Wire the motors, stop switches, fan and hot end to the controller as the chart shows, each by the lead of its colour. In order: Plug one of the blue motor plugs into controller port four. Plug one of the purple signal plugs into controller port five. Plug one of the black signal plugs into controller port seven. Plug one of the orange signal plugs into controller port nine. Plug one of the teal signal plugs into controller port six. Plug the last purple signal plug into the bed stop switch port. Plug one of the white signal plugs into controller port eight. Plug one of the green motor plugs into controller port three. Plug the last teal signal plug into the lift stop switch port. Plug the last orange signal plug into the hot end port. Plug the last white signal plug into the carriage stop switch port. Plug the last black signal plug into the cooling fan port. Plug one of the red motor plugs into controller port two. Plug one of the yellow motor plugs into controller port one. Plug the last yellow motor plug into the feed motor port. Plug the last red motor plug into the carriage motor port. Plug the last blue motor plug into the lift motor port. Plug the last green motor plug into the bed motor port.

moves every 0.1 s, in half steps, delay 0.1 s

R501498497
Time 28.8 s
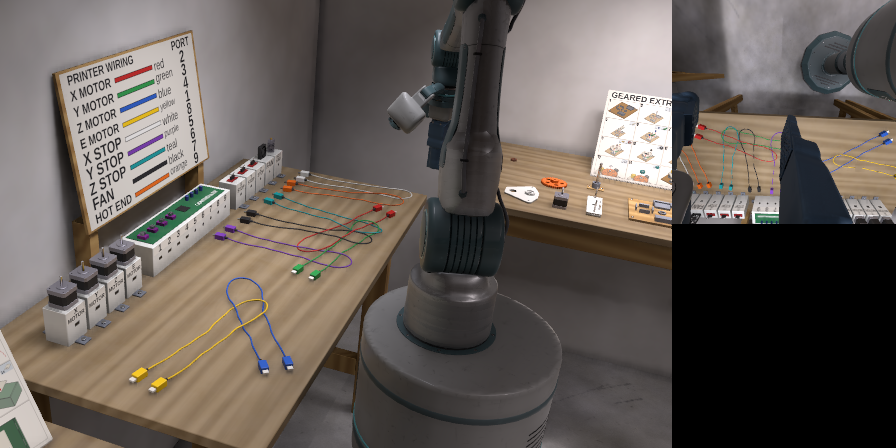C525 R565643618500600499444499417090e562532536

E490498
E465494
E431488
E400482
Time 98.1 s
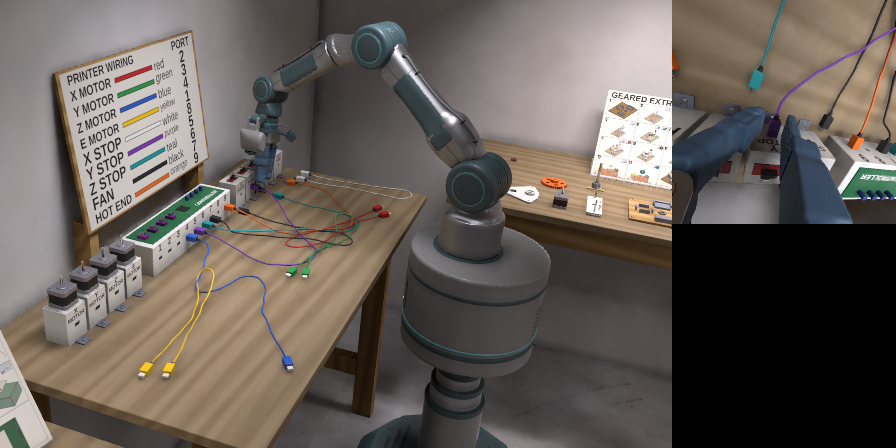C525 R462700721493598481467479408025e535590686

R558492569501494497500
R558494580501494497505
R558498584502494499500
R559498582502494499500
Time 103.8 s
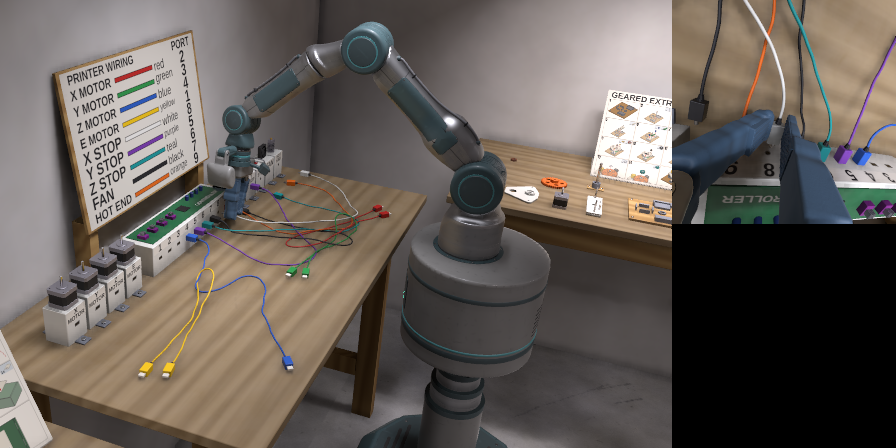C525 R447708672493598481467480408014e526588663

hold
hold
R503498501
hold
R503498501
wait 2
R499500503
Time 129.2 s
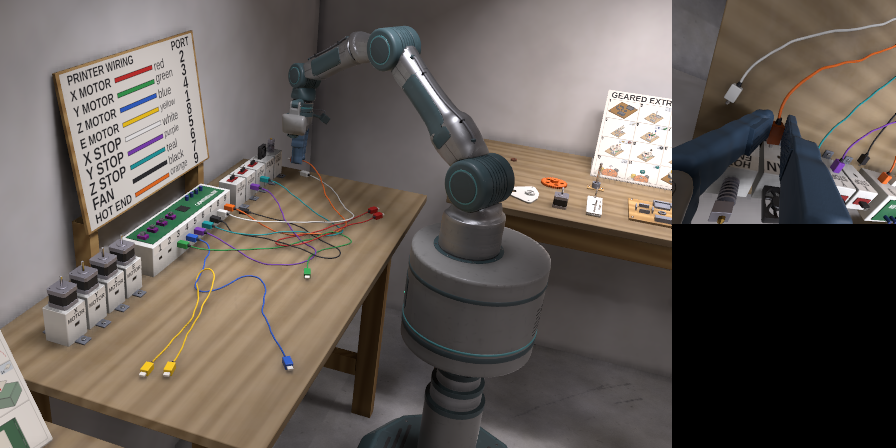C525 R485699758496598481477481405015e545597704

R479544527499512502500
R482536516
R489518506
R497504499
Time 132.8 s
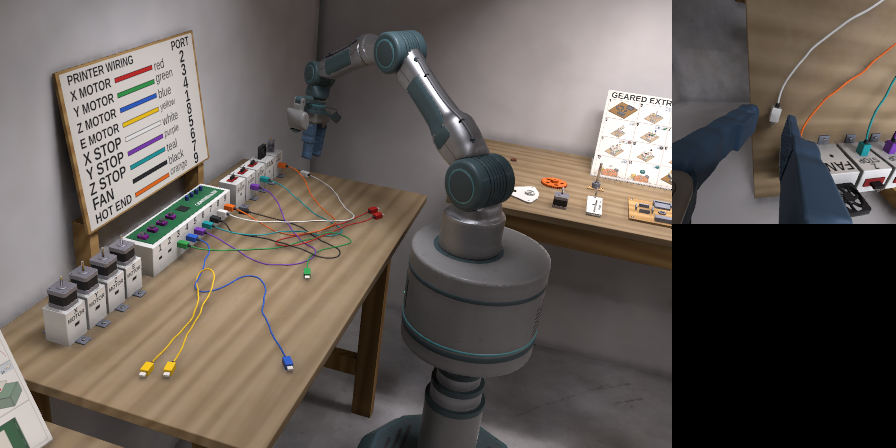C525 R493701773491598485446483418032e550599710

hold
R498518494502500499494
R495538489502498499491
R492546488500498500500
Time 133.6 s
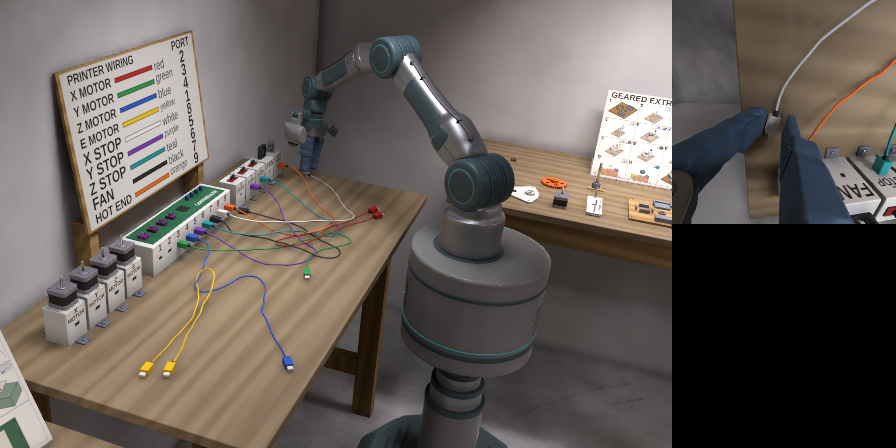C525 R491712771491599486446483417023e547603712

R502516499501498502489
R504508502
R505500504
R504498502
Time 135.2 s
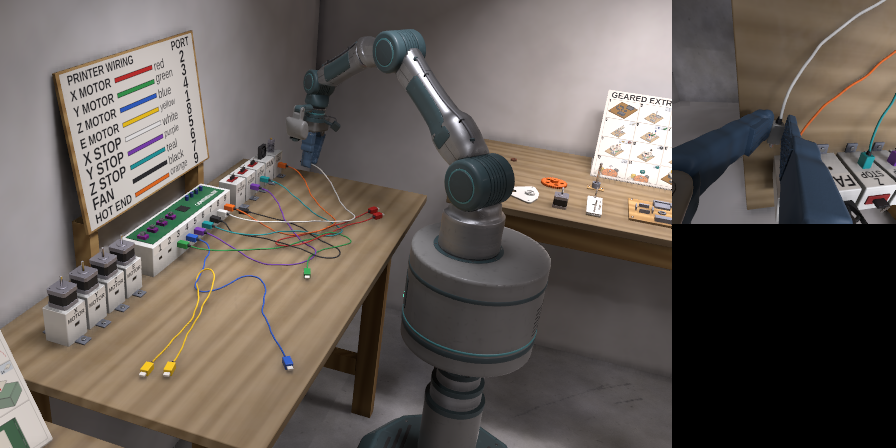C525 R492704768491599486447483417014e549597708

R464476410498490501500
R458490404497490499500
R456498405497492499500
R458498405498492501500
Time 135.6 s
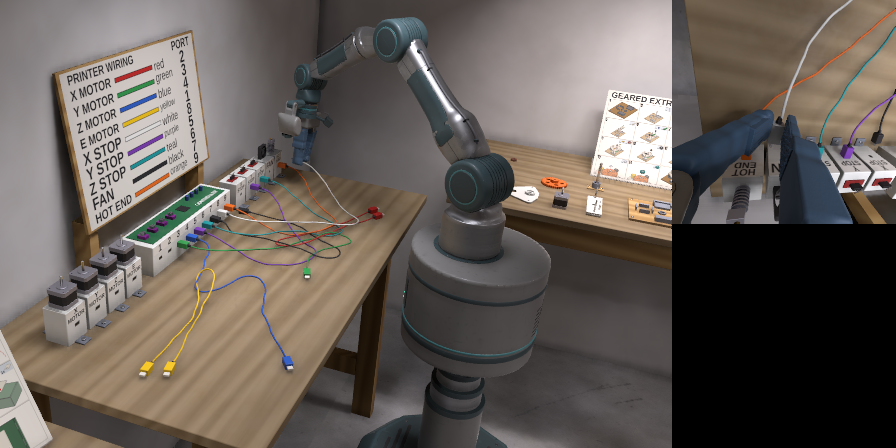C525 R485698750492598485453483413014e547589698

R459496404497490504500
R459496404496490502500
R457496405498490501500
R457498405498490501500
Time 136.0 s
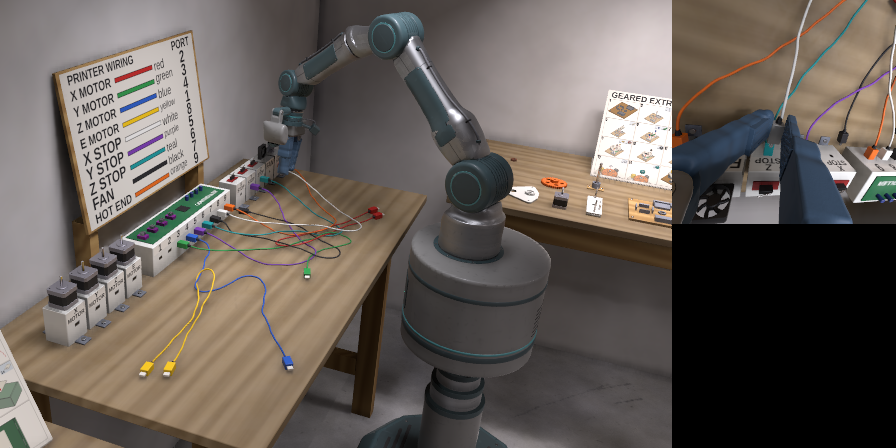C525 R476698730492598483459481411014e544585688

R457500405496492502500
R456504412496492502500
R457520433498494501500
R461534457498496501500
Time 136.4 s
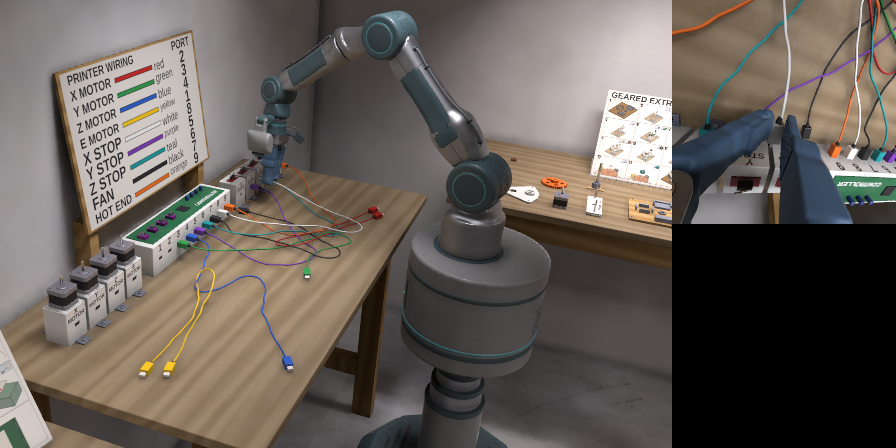C525 R466699710493598481466480408014e539584680

R469540479
R476534493
R489518498501500502500
R497504499
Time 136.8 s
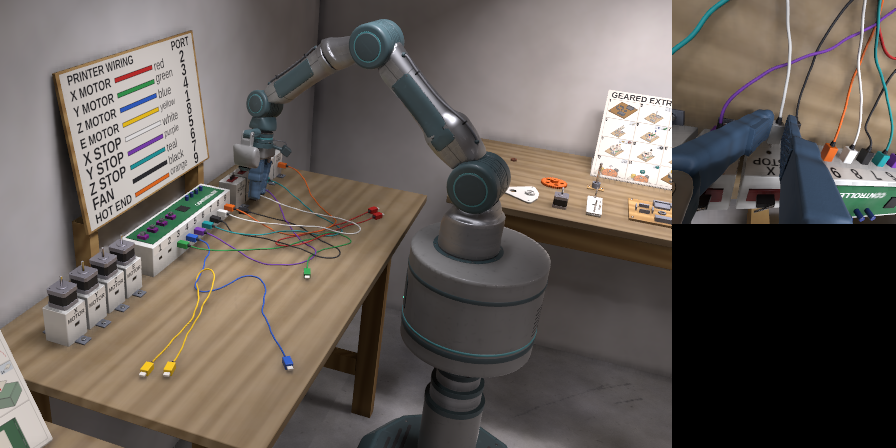C525 R459707704494598480467479408014e532589679

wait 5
R502498499
hold
hold
hold
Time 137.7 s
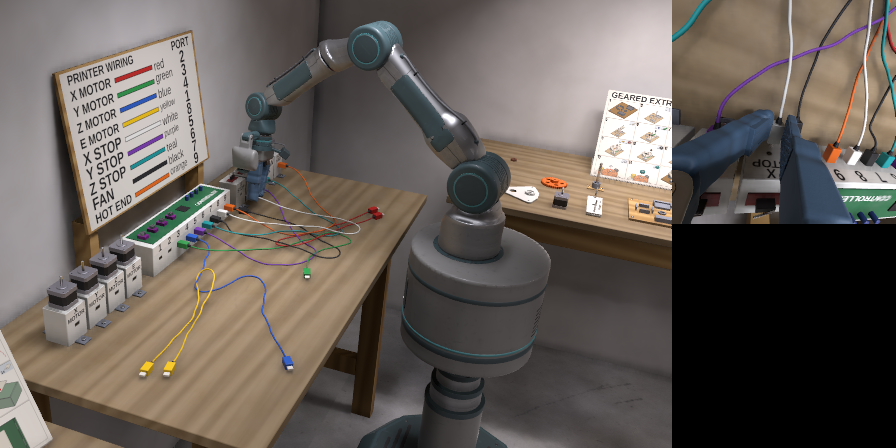C525 R458708704493598480467479408014e531590679

R496498499
R492500501
R489500504
R487498505
R485498505
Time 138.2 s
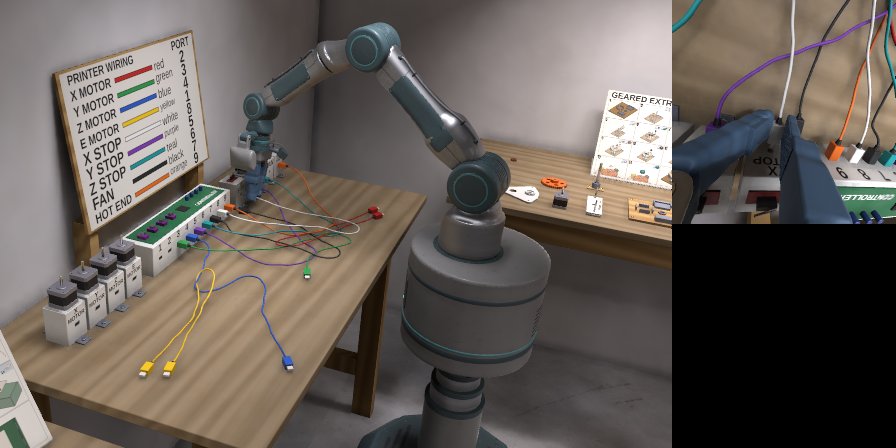C525 R457709705494598480467479408014e530591680

R482498504
R479502507501500502500
R477502508
R483502506
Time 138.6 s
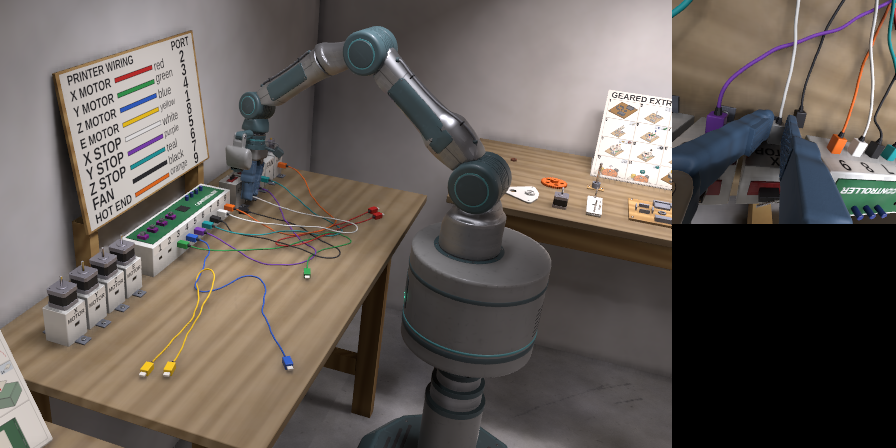C525 R454708706494598480468479408014e528594680

hold
hold
R492500503
R500498500501498502510
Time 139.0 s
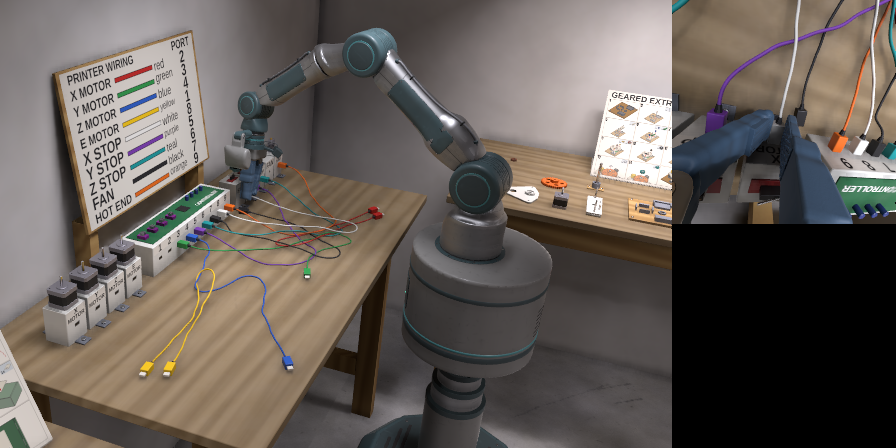C525 R453708706494598480467479408014e528595681

R502498499501498502504
hold
hold
R504494501
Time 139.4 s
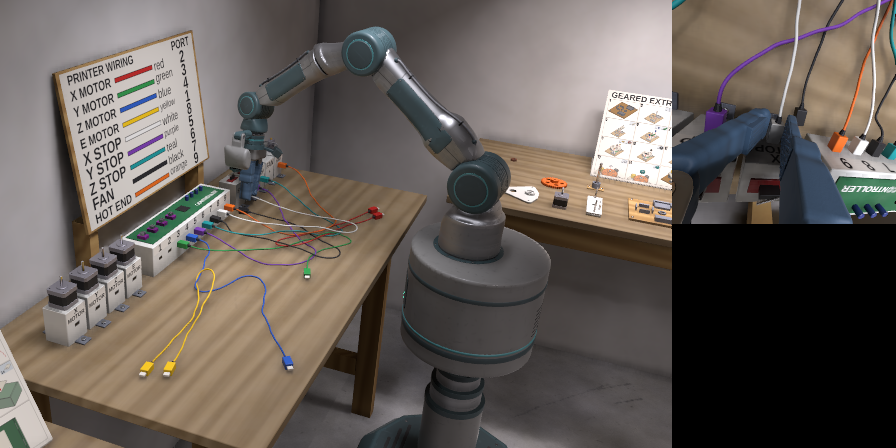C525 R453709706494598480468479408019e528594680

R506482500
R509468501501500502503
R518458496501502502500
R524456490502506499507
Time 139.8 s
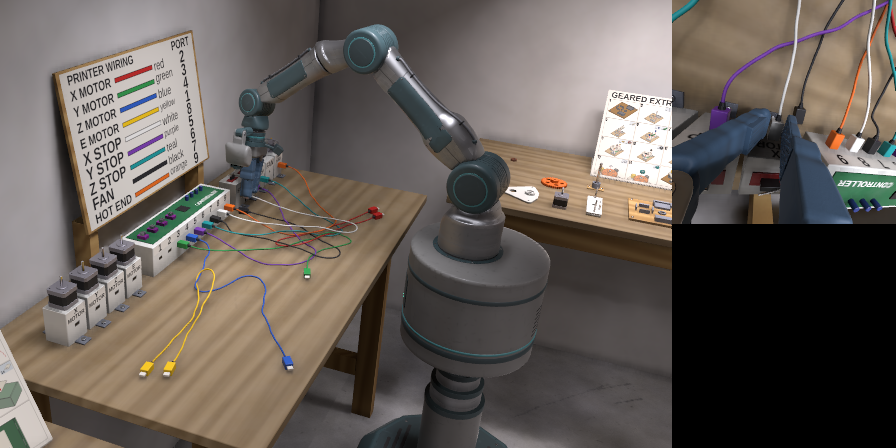C525 R454705706493598480468479408019e530592680

R516468484502518499500
R503486480502530499500
R495498478501536497500
R492500479501538497504
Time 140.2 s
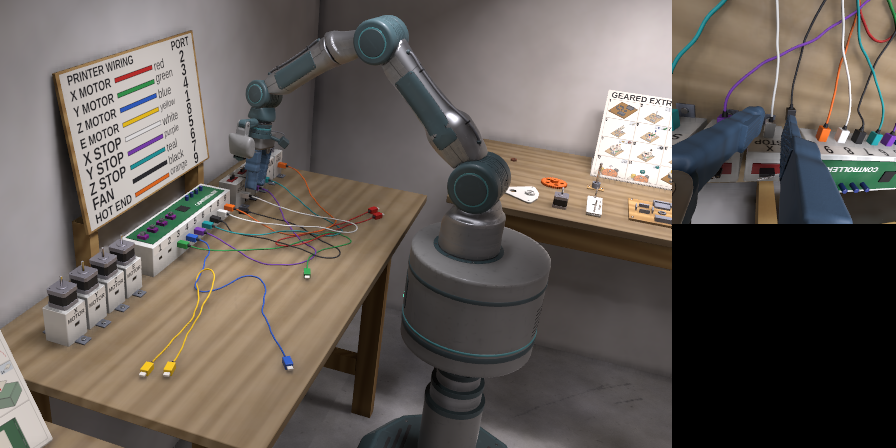C525 R457700703491598483456480412026e535585676

R493502481502536499500
R492502481503536501500
R492502481502536499500
R492502483501534499500
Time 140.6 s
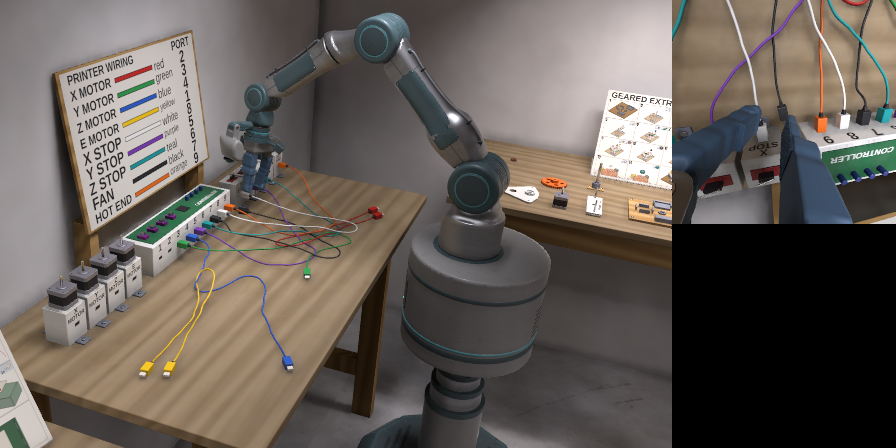C525 R455700699488598487433482428030e535584673

R494500489500522500500
R499498494500508500503
R503498500
hold
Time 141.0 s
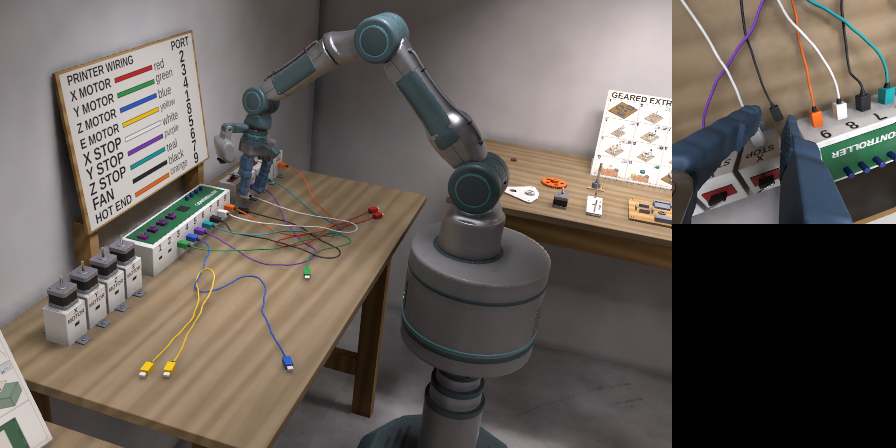C525 R453701697487599490422483440030e534583671

hold
hold
hold
R497518490500486500500
R493538482500474500500
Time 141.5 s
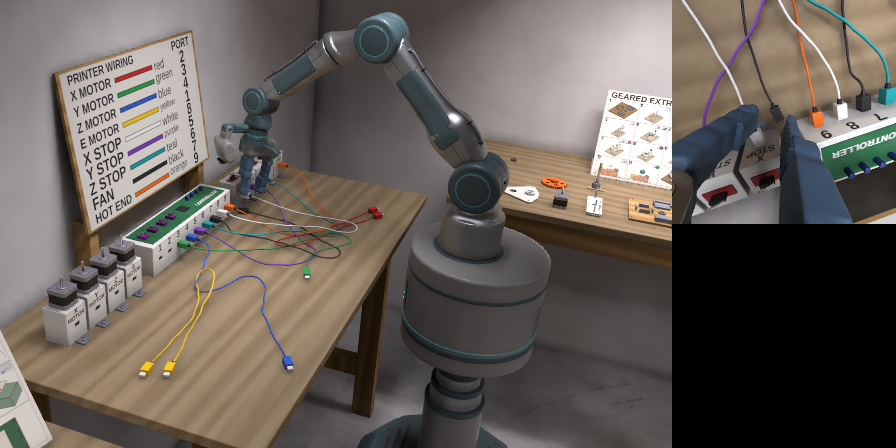C525 R453701697487599490422483440033e534583671

R493546481500474500500
R497540486501482501500
R499534493501490501500
R500528497
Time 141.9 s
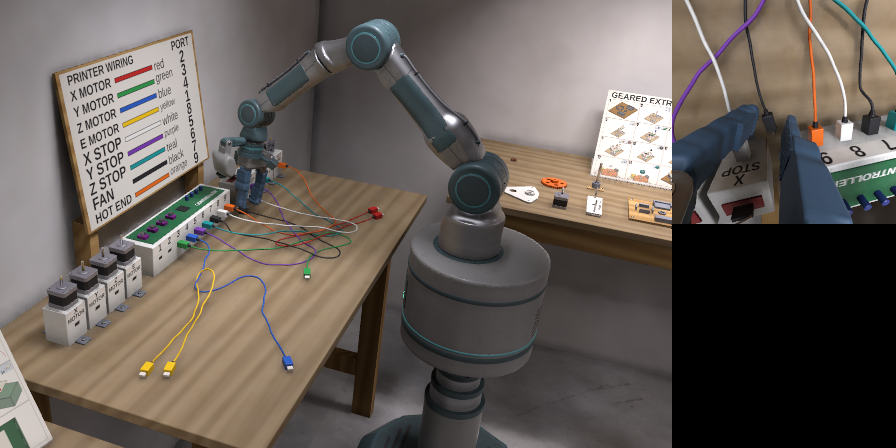C525 R452710694489599488433484427032e530588672

R501524499
R504520502
R509508508
R511500512499500501481
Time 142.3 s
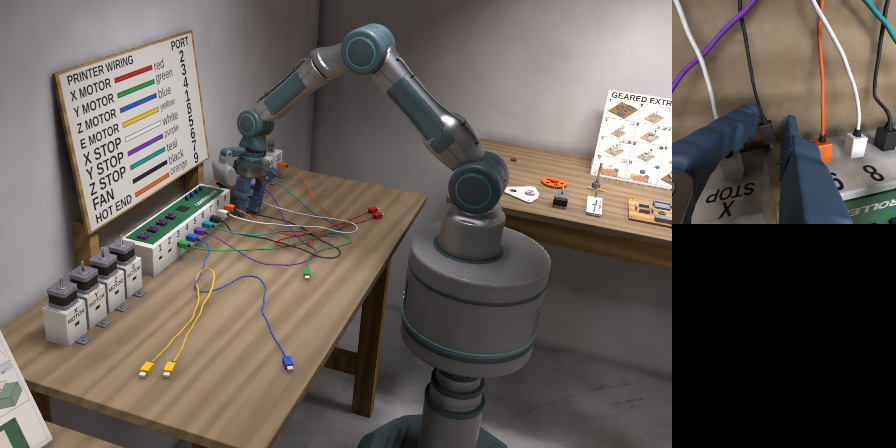C525 R452716693489599488434484426032e527591672

R509502510
R508502506499500501469
hold
R503500500500500500500
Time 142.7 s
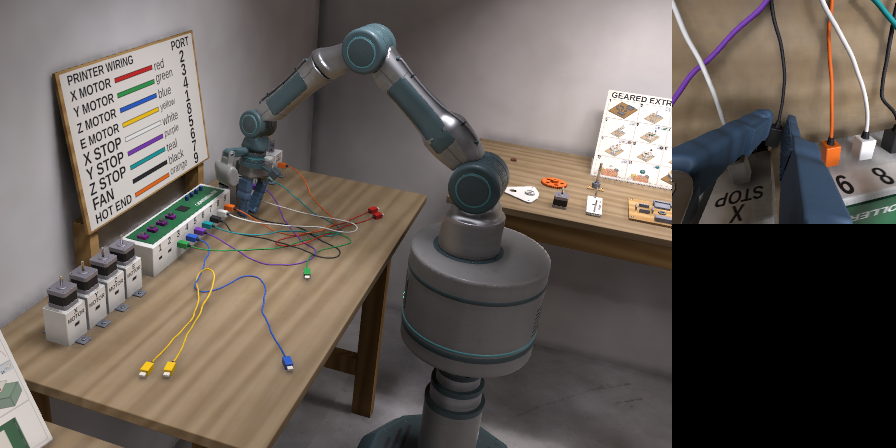C525 R453716695489599488434483426015e528591674

hold
hold
hold
R515488490
R528472480
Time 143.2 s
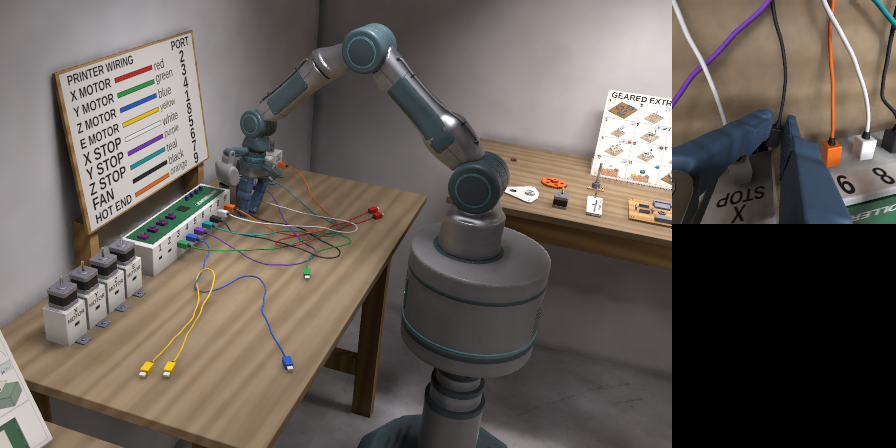C525 R454716695489599487434483426014e528591674

R534444484500498500500
R531428499500496500500
R534428529499492498500
R537442558499488498500
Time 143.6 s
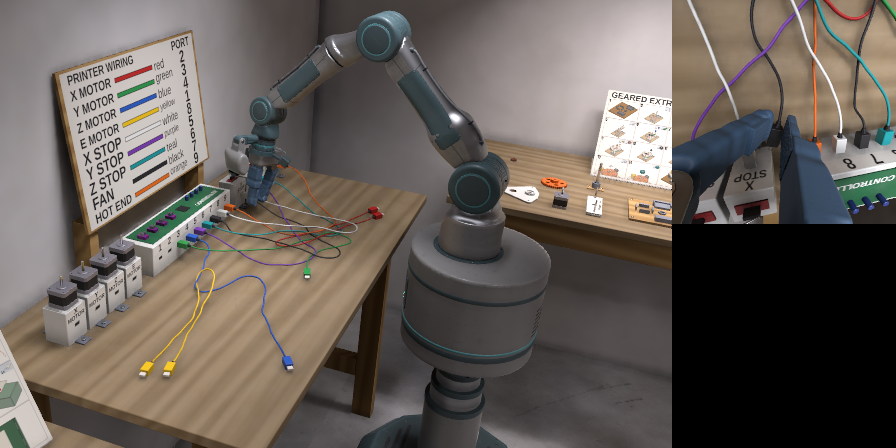C525 R460704694488599488436483425014e535582671

R538466580497484500500
R538486590498482501500
R537496594500480500500
R536498596500480500500
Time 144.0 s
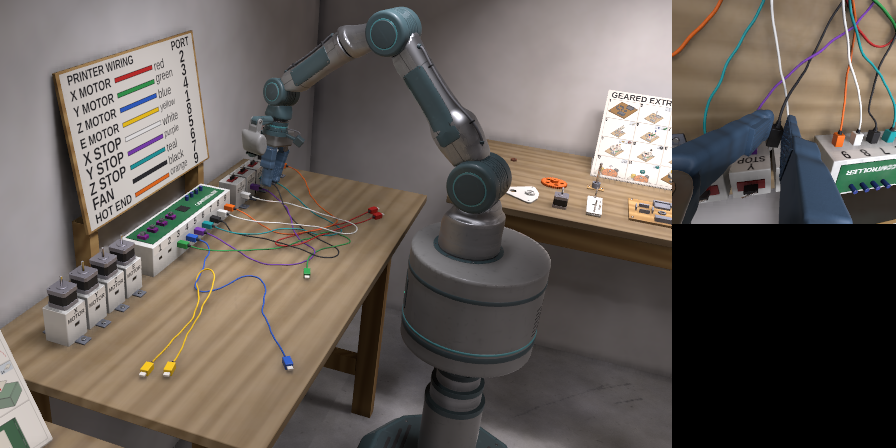C525 R468698711489598484446481418014e541581677

R536498595500480500500
R536498595500482500500
R536500594500482500500
R530504590500482500500
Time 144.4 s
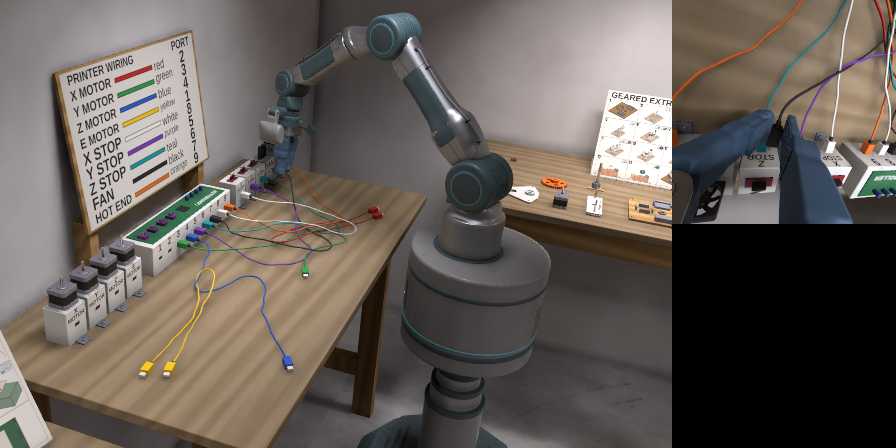C525 R475698733492598482459480411014e543586689

R515518574502486499500
R501532556502492499500
R489538534
R485534518
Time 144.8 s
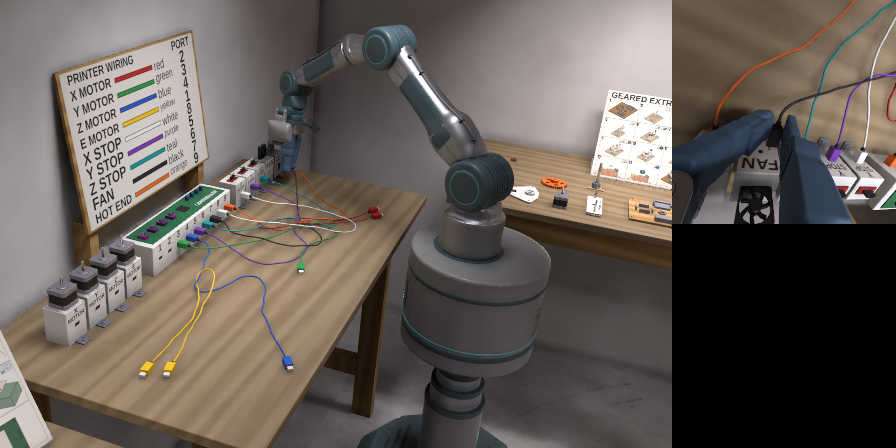C525 R477704748494598480467479408014e542595699

R492518507
R498504501
hold
hold
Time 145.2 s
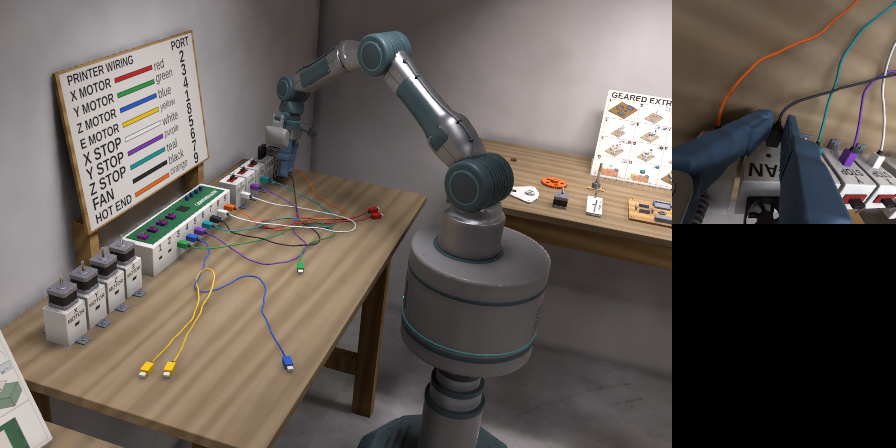C525 R476708750493598481467480408014e540599702

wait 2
R496498499502498499500
R490500501502496499500
R486502503
R484498503
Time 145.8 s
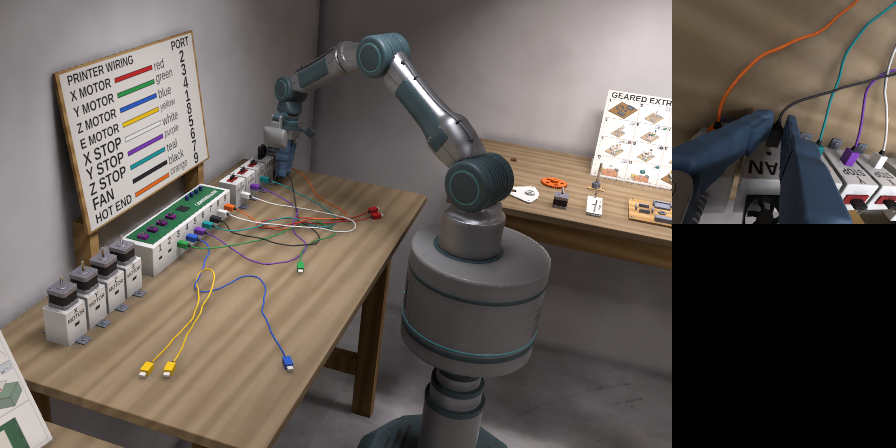C525 R474708750494598481468481407014e539600702

R484496503
R483498506
R479498507
R475498508
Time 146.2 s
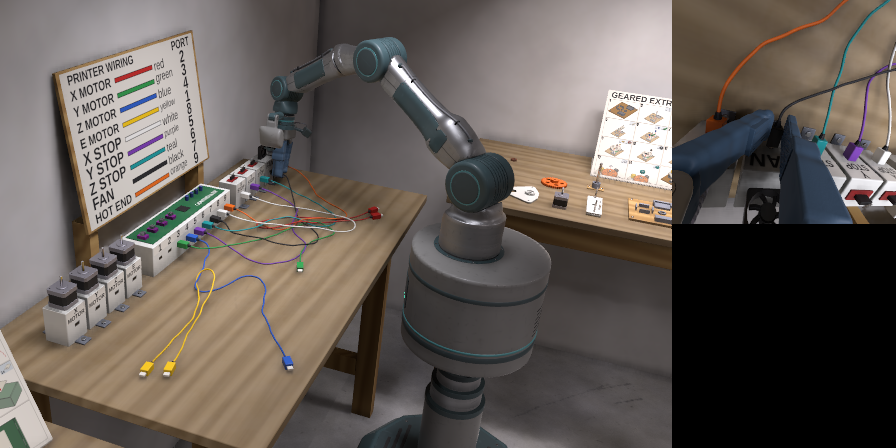C525 R472708751495598481469480407014e537604703

R479500507
R483500506
hold
R483498506
R485498505
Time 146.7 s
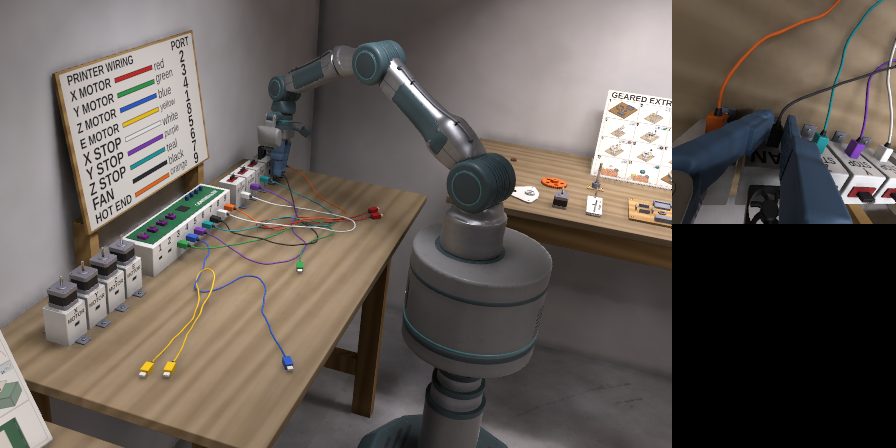C525 R471708751495598481468480407014e535606704

R492498503
R500498500501498504510
R499496498501498504504
R499496498
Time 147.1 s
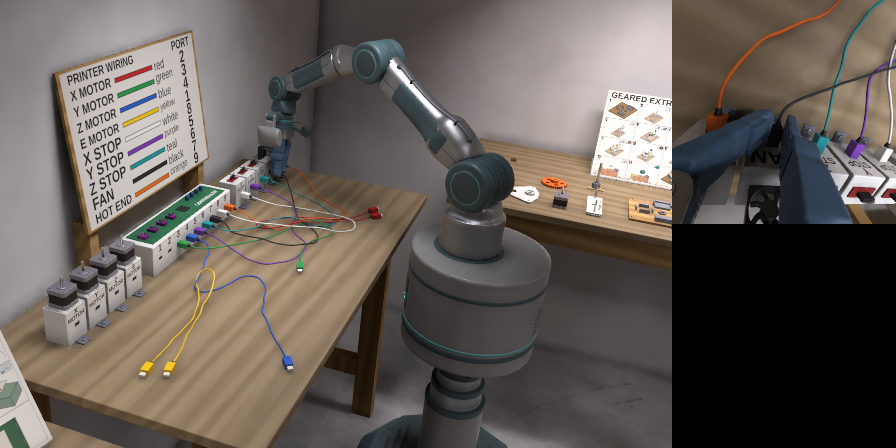C525 R471708751495598481468480407016e536605703

hold
hold
hold
R504494499
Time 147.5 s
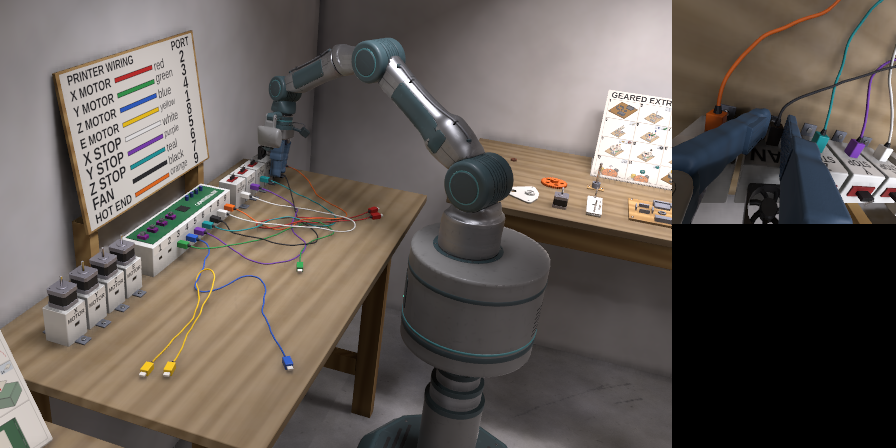C525 R470708751494598481469480407018e536604703

R506482500
R508468499502500499503
R518456496
R530456494500504500504
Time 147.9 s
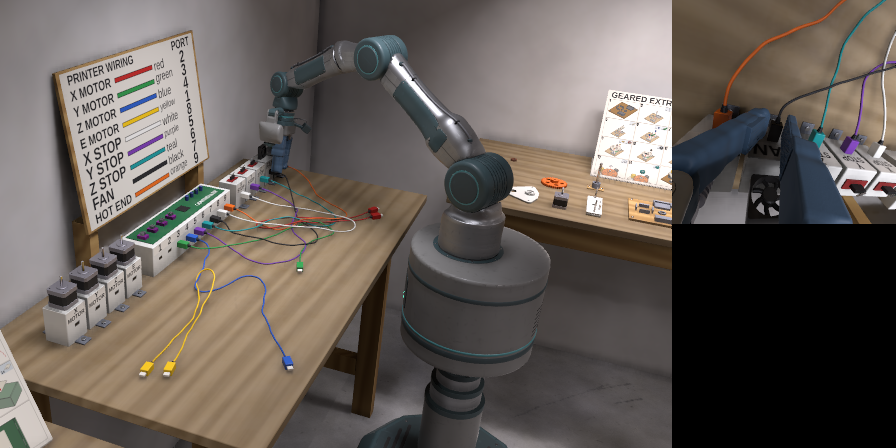C525 R472704752494598482469481407021e537602702

R549466501500516500500
R564480507500526500500
R570490513500532500500
R568494515500536500500
